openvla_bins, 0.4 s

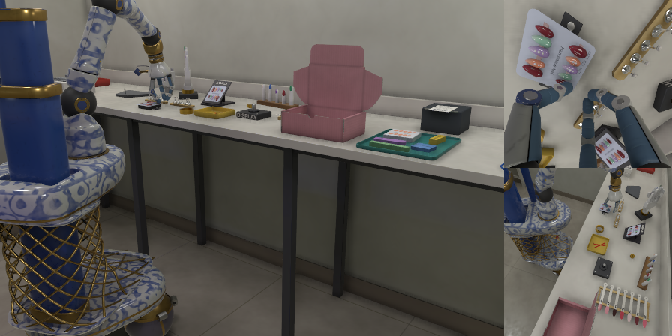R -358 -291 1968, 13 88 45, 60 -43 67, 18, tips 0 -35 146, 7 4 147, -7 4 147. Base. Camera 1153, -1 -95 -30

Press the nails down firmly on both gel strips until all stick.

126 125 126 128 128 128 35 128 127 128 128 128 128 128 128 128 128 128 128
